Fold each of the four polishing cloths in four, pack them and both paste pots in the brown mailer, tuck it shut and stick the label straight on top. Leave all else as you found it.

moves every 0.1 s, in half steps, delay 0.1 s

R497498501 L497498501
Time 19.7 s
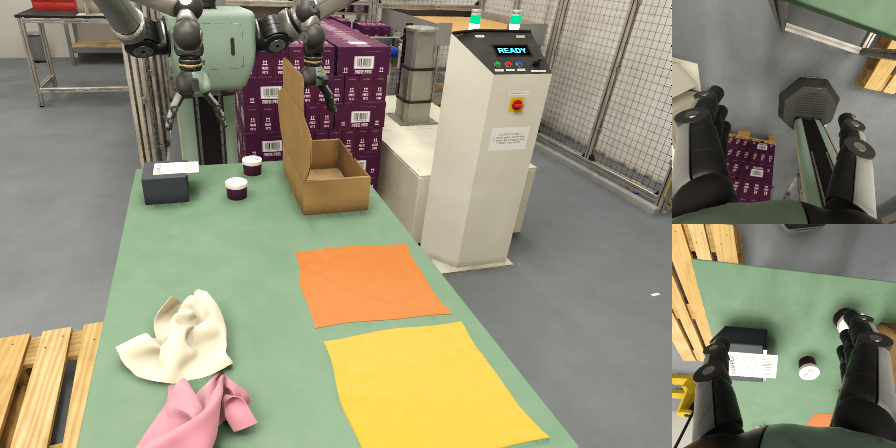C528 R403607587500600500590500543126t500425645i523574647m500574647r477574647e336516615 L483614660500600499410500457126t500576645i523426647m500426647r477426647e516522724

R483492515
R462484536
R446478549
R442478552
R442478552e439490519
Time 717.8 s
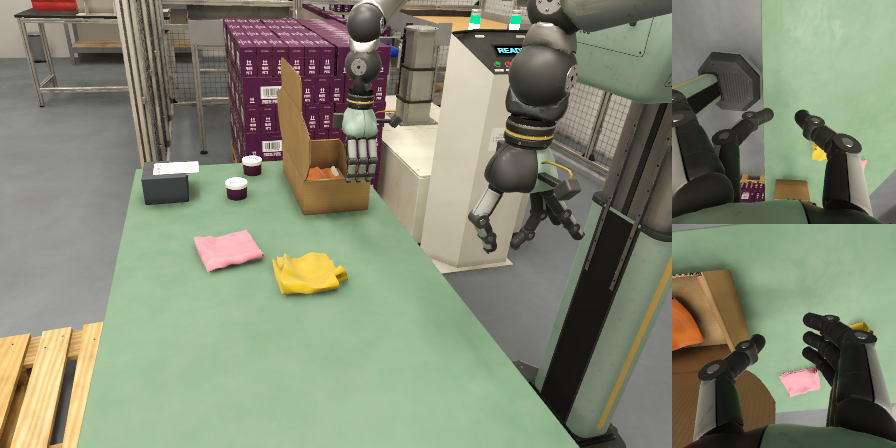C528 R514607509498600496527497404044t500469645i523530647m500530647r477529647e543509576 L562586401500600500403500474024t500522645i523397629m500480647r477398629e620486364

R514510417493498508500
R508512415492498510500
R507514417493498508500
R505516418493498508500
R500516418492500510500
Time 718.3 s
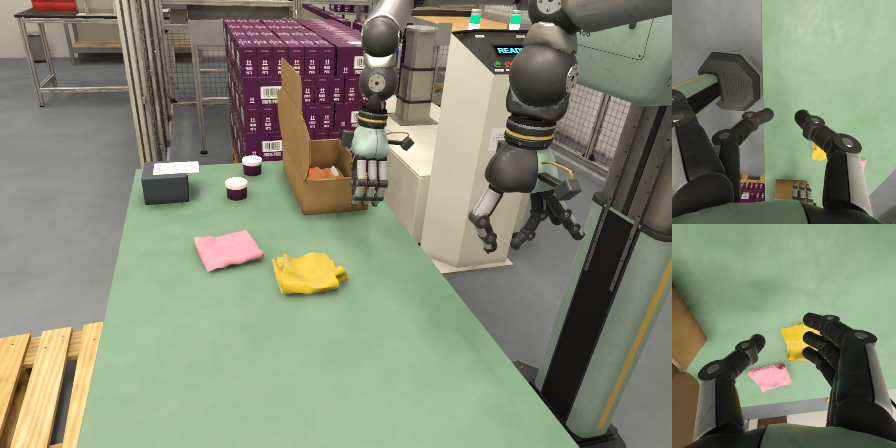C528 R516610486491599490529493405044t500469645i523530647m500530647r477529647e541513561 L562586401500600500403500474024t500522645i523397629m500480647r477398629e620487364

R491520421489500511500
R479522425489498511500e505518444
R468522429489498511500
R461524431489500511500
R458528438489500511500
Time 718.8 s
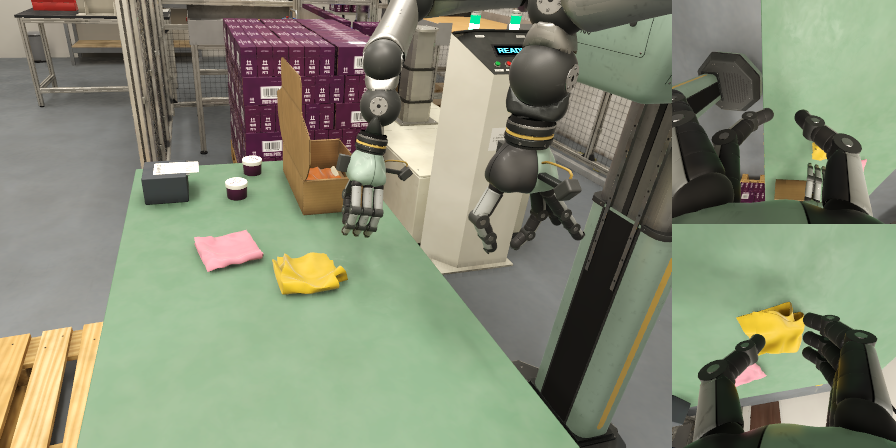C528 R509617461481596480531487406044t500469645i523530647m500530647r477529647e542520542 L562586401500600500403500474024t500522645i523397629m500480647r477398629e620486364

R456532444489500511500
R454540449489500511500
R457548457489498511500
R466544471492498510500
R476534484494498509500
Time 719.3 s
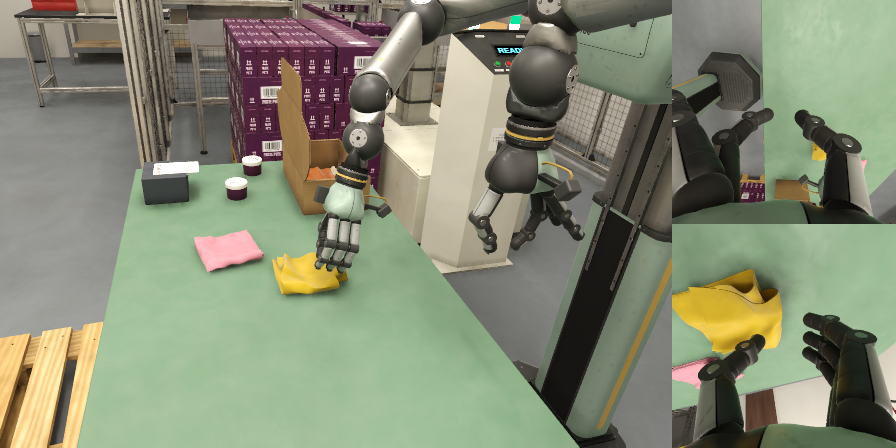C528 R498628448474592472533482407044t500469645i523530647m500530647r477529647e546528530 L562586400500600500403500474024t500522645i523397629m500480647r477398629e620486364

R489516496
hold
R500498504
hold
hold
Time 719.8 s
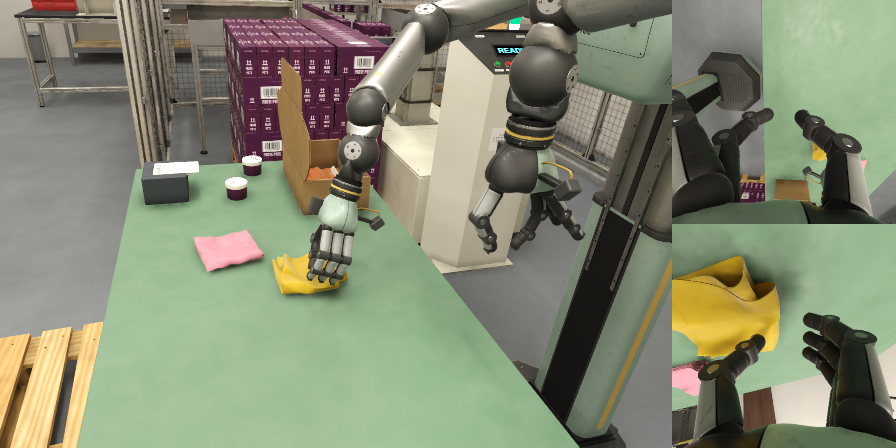C528 R495631446471591471534481408044t500469645i523530647m500530647r477529647e549532527 L562586401500600500403500474024t500522645i523397629m500480647r477398629e620486364

R503500499500502500500
R503504497
R507508494500502500500
R507510494502504501500
R506512496502504501500
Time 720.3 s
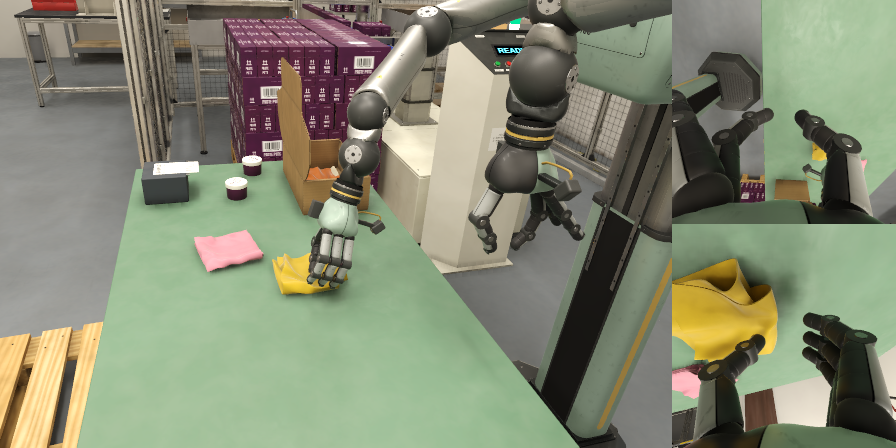C528 R495633445471591472532482407044t500469645i523530647m500530647r477529647e550533524 L562586401500600500403500474024t500522645i523397629m500480647r477398629e620486364

R503512499502504501500
R504512501
R503514503
R501512507
R502510512
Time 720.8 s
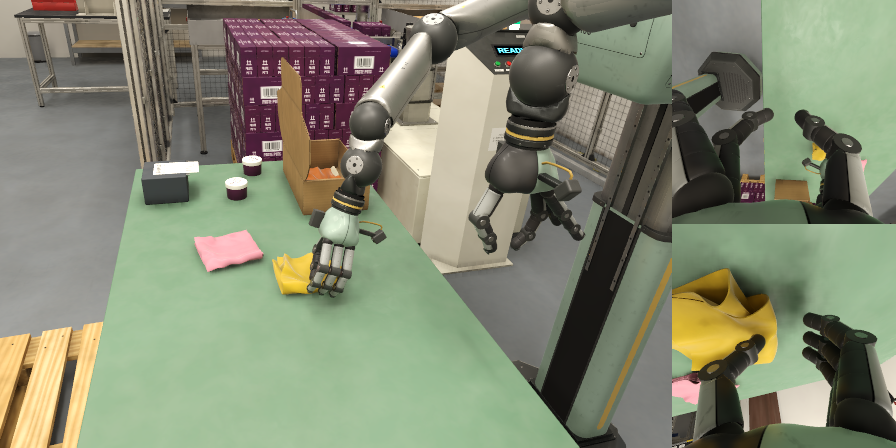C528 R495637444470591473531483406044t500469645i523530647m500530647r477529647e552536521 L562586401500600500403500474024t500522645i523397629m500480647r477398629e620486364

R498506516
R497502518
R499500519
R500500517
R499502513
